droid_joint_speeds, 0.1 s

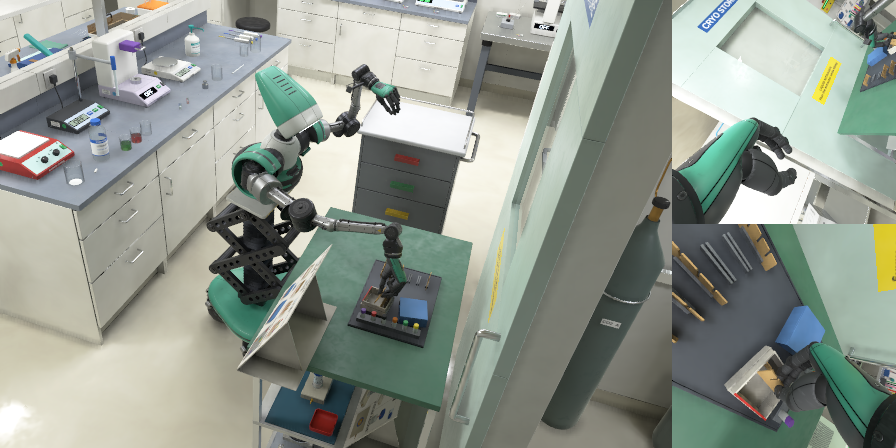R joints 97 30 -64 38 46 -88 -9, 681 -413 67, -38 -44 -81, 91 -1 -42, 0, tips 15 40 124, 24 53 125, 6 52 125, -10 43 56, -22 42 51. L joints 62 66 18 123 84 -93 -3, 425 331 381, 60 6 -80, -70 53 -48, 20, tips 15 -29 124, 24 -65 125, 7 -64 125, -10 -40 67, -22 -39 60. Torso joints 177. Base. Camera 989 -1858 1386, -27 77 -58, 92 39 9

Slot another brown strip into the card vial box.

[-0.01, -0.01, 0.03, -0.02, 0.03, 0.01, -0.01, 0.99, 0.000, 0.000, 0.000, 0.000, 0.000, 0.000, 0.000, 0.000, 0.000, 0.000, 0.000, 0.000, 0.000, 0.000, 0.000, -0.02, -0.01, 0.01, -0.01, -0.01, 0.00, -0.01, 0.79, 0.000, 0.000, 0.000, 0.000, 0.000, 0.000, 0.000, 0.000, 0.000, 0.000, 0.000, 0.000, 0.000, 0.000, 0.000, 0.000, 0.000, 0.000, 0.00]
